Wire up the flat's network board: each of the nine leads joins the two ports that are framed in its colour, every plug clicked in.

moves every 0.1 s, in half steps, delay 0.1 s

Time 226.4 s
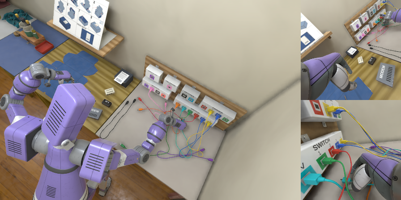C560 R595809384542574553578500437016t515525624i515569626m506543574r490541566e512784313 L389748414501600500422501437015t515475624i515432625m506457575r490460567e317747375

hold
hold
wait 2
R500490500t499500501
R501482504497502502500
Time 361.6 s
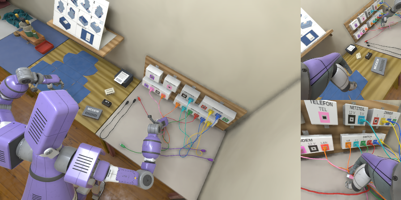C560 R545798383482587545593500538013t515528624i515567625m506543575r490540566e516766278 L375748406501600500422500437015t515475624i515432625m506457575r490460567e303746366

R500518523500500500500
hold
hold
hold
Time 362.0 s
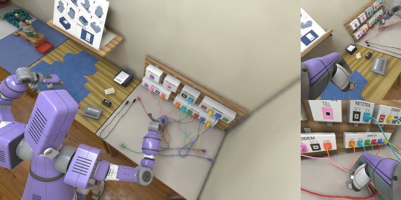C560 R545800386482587545593500538013t515528624i515567625m506543575r490540566e515768281 L375748405501600500422501437015t515475624i515432625m506457575r490460567e303747366

hold
R502514503
R505528506
R506536508
R505536506
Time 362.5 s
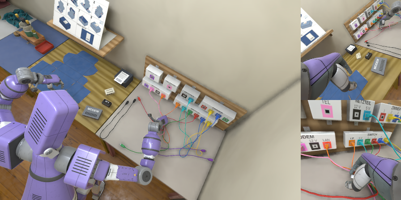C560 R546803386482587545593500538013t515528624i515567625m506543575r490540566e513770282 L375748406501600500422501437015t515475624i515432625m506457575r490460567e303747366

R511532504
R518528504
R521518502
R521512494
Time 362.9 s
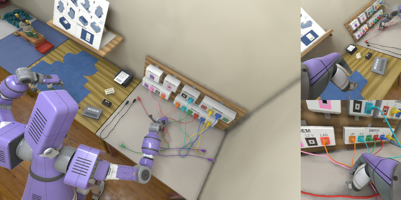C560 R549809388482587545593500538012t515528624i515566625m506543575r490540566e512772284 L375748405501600500422501437015t515475624i515432625m506457575r490460567e303746366

R519510486
R517508482i499503501
R511504482
R508504484i499503501r500500499
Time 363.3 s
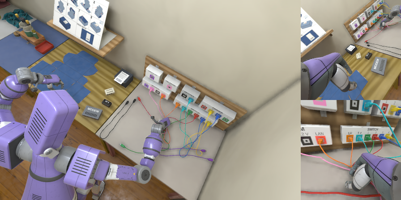C560 R552810386482587545593500538012t515527624i516565625m506543575r490540567e513771283 L375748406501600500422501437015t515475624i515432625m506457575r490460567e303747366

R506504488
Rt500499500
hold
hold
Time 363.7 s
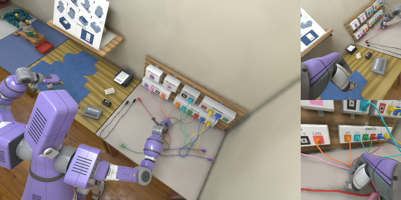C560 R553810384482587545593500538013t515527624i515567626m506543575r490540566e513770281 L375748406501600500422501437015t515475624i515432625m506457575r490460567e303747366

hold
hold
R500502500488496497500i499501500
R500502500476494491500t499499501
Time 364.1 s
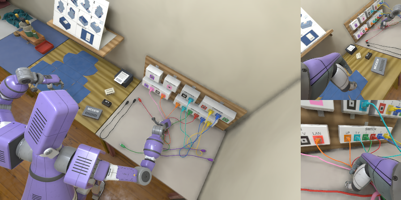C560 R553810384482587545593500538013t515527624i515567626m506543575r490540566e513770281 L375748406501600500422501437015t515475624i515432625m506457575r490460567e303747366

R500502500470492487500
R500502500472492486500
R501502502470492487500i499501500
R501502502473494488500
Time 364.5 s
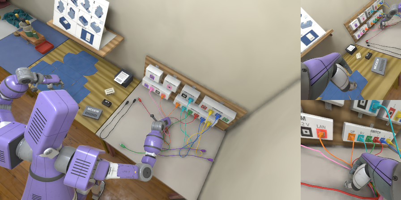C560 R553810383488596526590499543013t517527625i515567626m506543575r490540566e515767288 L375748406501600500422501437015t515475624i515432625m506457575r490460567e303747366

R500502500482496493500t497500500
Rt497500499
hold
hold
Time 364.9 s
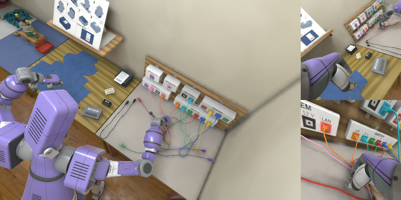C560 R553810383492598516589500546013t515527624i515567626m506543575r490540566e515767291 L375748406501600500422501437015t515475624i515432625m506457575r490460567e303747366

hold
Rt501500500
Ri500500499
hold
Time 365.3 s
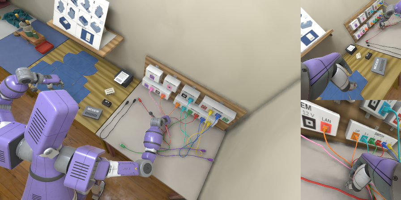C560 R553810383492598516589500546014t514527624i515567626m506543575r490540566e515767291 L375748406501600500422501437015t515475624i515432625m506457575r490460567e303747366

R502502499t500501500i500499500
R504502492t501505499i501495499m500500499
R506502488t501511498i502489498m500500497r500500497
R504500489t501514496i502486496
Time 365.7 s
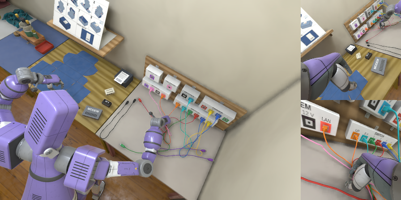C560 R554811382492598516589500546009t516529624i516564624m506543574r490540565e516766290 L375748406501600500422501437015t515475624i515432625m506457575r490460567e303747366

Rt500511497i501489497m500500497r500500497
Rt499492502i498508502m500500502r500500503
Rt500494502i499506502
Rt500501500i500499500m500500501r500500501
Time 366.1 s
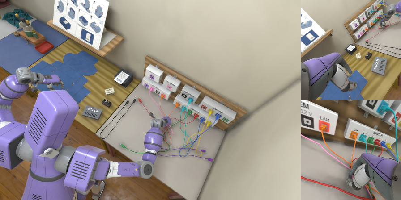C560 R554811381492598516589500546005t515532623i516561624m507543573r490540564e516766289 L375748406501600500422501437015t515475624i515432625m506457575r490460567e303747366

Rt501508498i501492498m500500497r500500497
R502502499t501509498i501491498
Rt500505499i500495499m500500497r500500497
Rm500500497r500500497
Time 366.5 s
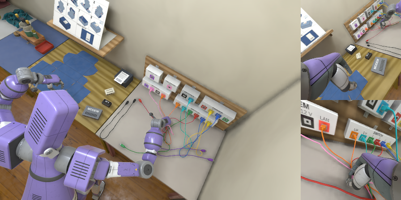C560 R554811381492598516589500546001t515535623i516559624m507543571r490540563e516766289 L375748406501600500422501437015t515475624i515432625m506457575r490460567e303747366

R500500500t500505499i500495499m500500497
Rt501506498i501494498m500500497r500501497
R498500501t501507498m500500497
R493500508i501493498m500500497r500501497
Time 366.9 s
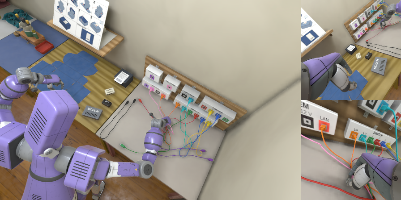C560 R554811381492598516589500546001t515535623i516558624m507544567r490541559e516766289 L375748406501600500422501437015t515475624i515432625m506457575r490460567e303747366

R488498517m500500497
R484496519m500501498r500501498
R483494520t500504499i500496499
R483494520r500501500
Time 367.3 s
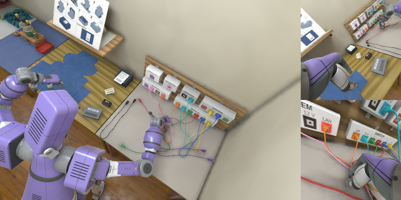C560 R552810384492598516589500545001t515535623i516558625m507544564r490542556e515768292 L375748406501600500422500437015t515475624i515432625m506457575r490460567e303747366

R484496519i501496499
R491498514t501505499m500500501r500500501
hold
hold
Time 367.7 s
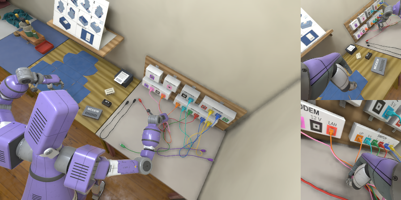C560 R549809388492598516589500545001t515535623i516558625m507545564r490543557e514768295 L375748406501600500422500437015t515475624i515432625m506457575r490460567e303747366

hold
hold
hold
R491498504
R480496513500498500500
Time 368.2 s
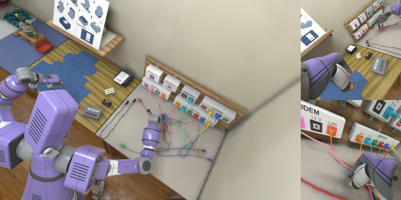C560 R549809388492598516589500545001t515535623i516559625m507544564r490542557e514768295 L375748406501600500422501437015t515475624i515432625m506457575r490460567e303747366

R468494524500496500500
R460496530500494500500e494502519
R456498535503492500500
R456498538503490500500
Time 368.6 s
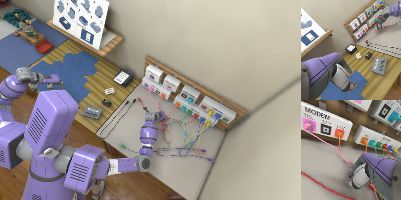C560 R541808393491598516587500549001t515535623i516559625m507544564r490542557e513769299 L375748406501600500422500437015t515475624i515432625m506457575r490460567e303746366

R459502538501490502500
R463504538501490502500
R466508538501492502500
R471508534503492500500
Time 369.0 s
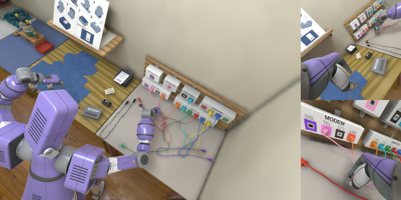C560 R533809401489598516584500555001t515535623i516559625m507544564r490542557e509771305 L375748406501600500422500437015t515475624i515432625m506457575r490460567e303746366

R479510526503494500500
R484508519501496502500
hold
hold
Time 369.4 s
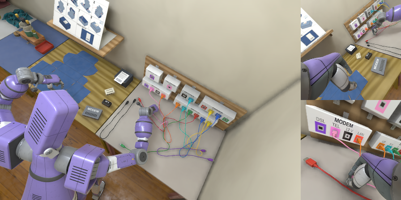C560 R530811406488598517582500557001t516535623i516559625m507544564r490542557e508773308 L375748405501600500422501437015t515475624i515432625m506457575r490460567e303746366

hold
hold
hold
Rt500502499i500497499
Rt500499500i500499500
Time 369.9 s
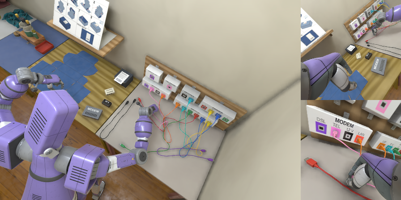C560 R530811406488598517582500557001t515535623i516559625m507544564r490542557e508773308 L375748406501600500422501437015t515475624i515432625m506457575r490460567e303746366

Ri500501500
Rt500499500i500502500
Rt500498500i500503500
Rt500497500i499504500
Rt500493500i499507500m500500502r500499503
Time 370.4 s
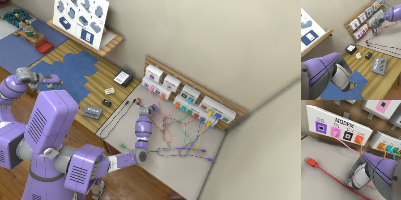C560 R530811405488598517582500557004t515533623i516560625m507545564r490542557e508773308 L375748405501600500422501437015t515475624i515432625m506457575r490460567e303746366

Rt500492501i499508501r500499505
Rt500492501i499508501m499499507r500498506
Rt500494501r500499505
R502502496505500504500i499505500m500501504r500499504
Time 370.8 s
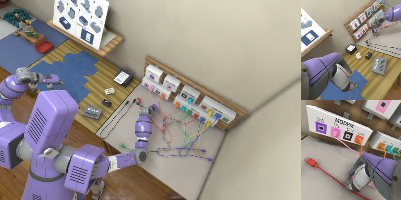C560 R529810405488598517582500557014t515526624i515567625m507544568r490541562e508773308 L375748405501600500422501437015t515475624i515432625m506457575r490460567e303746366

R509500488516500511500i499503500m500500502
R514498482522500516500t500503500i500498500m500500503
R516498478526500518500t500511498i501490498m500499501r500500499
R513498480527500520500t500517496i502484496m500500497r500500497
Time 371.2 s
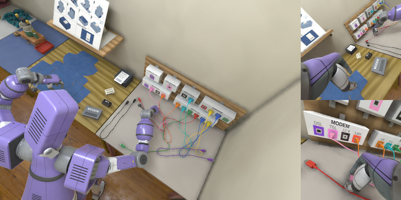C560 R531810403480594528582500558017t516525624i515570625m506543573r490540566e509774300 L375748405501600500422501437015t515475624i515432625m506457575r490460567e303746366

R514500479526500518500t501515496i502485496m500500497
R514500479526500518500t499493502i499506502m500500502r500500502
R513500480526500518500t499490502i499508502m500500502
R511500484521500514500t499490502i499508502m500500502
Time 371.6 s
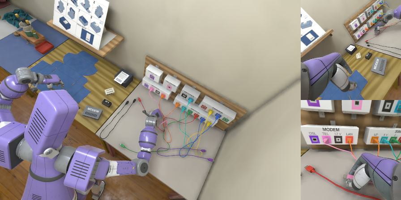C560 R533810400468584544582501558008t515531624i515564625m507543572r490540565e510775290 L375748406501600500422501437015t515475624i515432625m506457575r490460567e303746366

R507500492t500497500i500502500m500500502
hold
hold
Rt500501500i500499500
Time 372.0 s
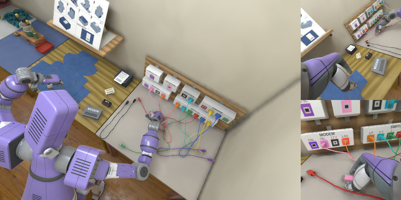C560 R534809399464579550582500558015t515526624i515568625m507543574r490540566e510775288 L375748406501600500422500437015t515475624i515432625m506457575r490460567e303746366

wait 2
R500504500504492502500t500499500i500501500
R503506500506484505500
R504508499508482507500
R504506499508482507500
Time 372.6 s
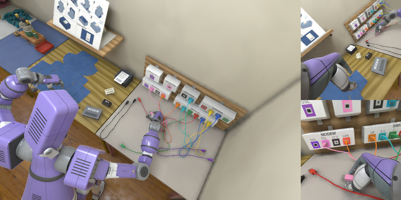C560 R534810399459577549577500563016t515525624i515568625m507543574r490540566e511773288 L375748406501600500422501437015t515475624i515432625m506457575r490460567e303746366

R503504500505488504500e507492502
hold
hold
Rt499503500i499498500
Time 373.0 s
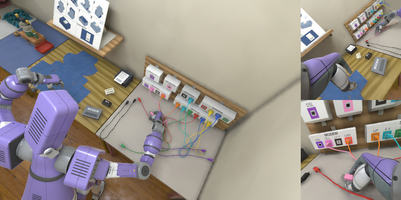C560 R535811399454574549573500569016t516525624i515569625m507543575r490540566e512772288 L375748405501600500422501437015t515475624i515432625m506457575r490460567e303747366

Rt500505500i500496500
Rt499505500i500495500
Rt499505500i500495500
Rt499504500i500495500
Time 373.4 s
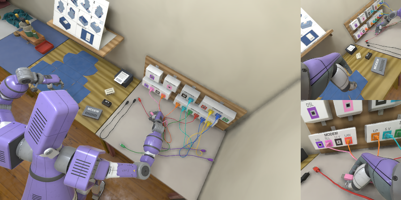C560 R535811399454574549573500568009t516530625i515564625m507543574r490540566e512772288 L375748405501600500422501437015t515475624i515432625m506457575r490460567e303747366

R500502500t499504500i500495500
Rt499505500i500495500
Rt499503500i500499500
Rt500506498i501494498m500500499r500500499
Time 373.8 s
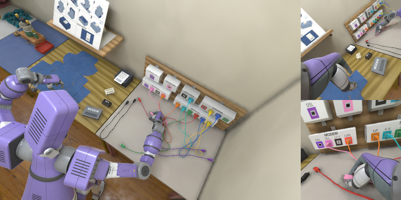C560 R535811399454574549573500568005t516532625i515561626m507543574r490540566e512772288 L375748405501600500422501437015t515475624i515432625m506457575r490460567e303747366

Rt500512496i502488496m500500497r500500497
Rt501516494i503484494
Rt500514495i502487495m500500497r500500497
Rt500512496i502488496m500500497r500500497
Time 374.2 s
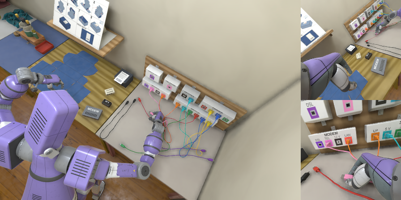C560 R535811399454574549573500568003t516533624i516559625m507543571r490540563e512772288 L375748405501600500422501437015t515475624i515432625m506457575r490460567e303747366

Rt499507498i501493498m500500497r500500497
Rt499506498i501494498m500500497r500500497
Rm500500497r500501497
Rm500500497
R500496500
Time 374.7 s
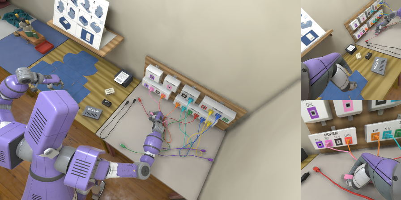C560 R535811399454574549573500568004t516533624i516559625m507544567r490541559e512772288 L375748406501600500422501437015t515475624i515432625m506457575r490460567e303747366

R500488500m500501498r500501499
R500472500
R500460500
R500452500
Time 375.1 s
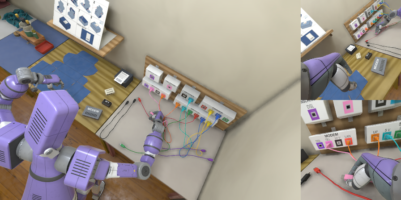C560 R535807399454574549573500568004t515533624i516559625m507545565r490542558e513771288 L375748406501600500422500437015t515475624i515432625m506457575r490460567e303747366

R500454500
R500470500
Rt502507498
R500498500
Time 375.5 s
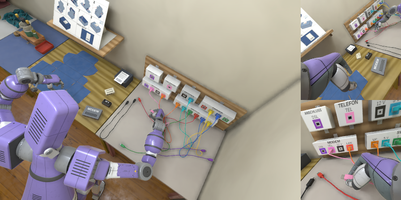C560 R535800398454574549573500568004t515533624i516559625m507545565r490542557e515768287 L375748406501600500422501437015t515475624i515432625m506457575r490460567e303747366

hold
R500498500t500509498i501492498
R500492503t501511497i502489497m500500499r500501499
R501482504497502500500t501512497i502489496
